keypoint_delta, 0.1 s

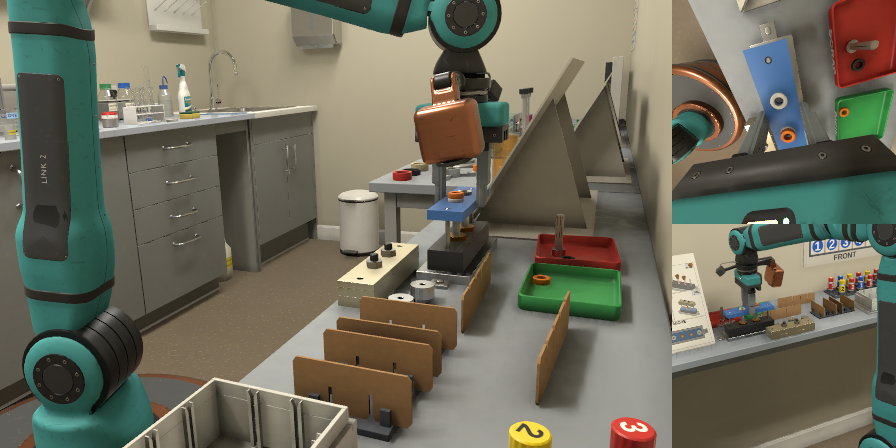R 160 153 750, 0 100 0, 90 0 -43, 43. Camera 244, -1 24 97, 100 4 0

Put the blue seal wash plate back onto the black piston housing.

R500506500509499495492499503
